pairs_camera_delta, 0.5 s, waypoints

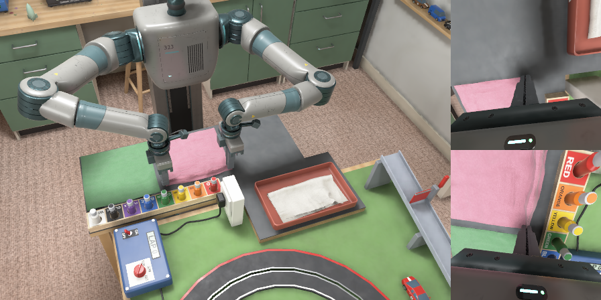R -210 107 1383, -2 67 74, 33 71 -63, 2. L 17 52 1438, -1 66 75, 33 71 -62, 2. Camera 1130, 1 -66 -75

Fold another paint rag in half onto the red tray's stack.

R: position x=+1 y=-40 z=-45 rotation rx=+0.1 ry=+0.2 rz=-0.1 grip=-1 | L: position x=+1 y=-47 z=-38 rotation rx=+0.5 ry=+0.0 rz=+0.1 grip=-1
